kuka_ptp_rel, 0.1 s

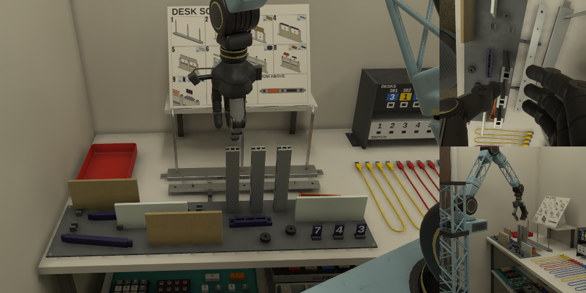R joints -6 28 -6 109 2 39 18, 696 1 262, 7 -3 -100, 95 -31 8, 33, tips 0 -29 175, 30 27 178, 0 27 178, -30 27 178. Torso joints 566. Base. Camera -116 449 761, 76 -39 -52, -46 -89 -1

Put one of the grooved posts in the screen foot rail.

PTP_REL {A1 -0.59, A2 0.44, A3 -0.53, A4 0.51, A5 0.37, A6 -1.07, A7 1.90}
GRIP(37.7)
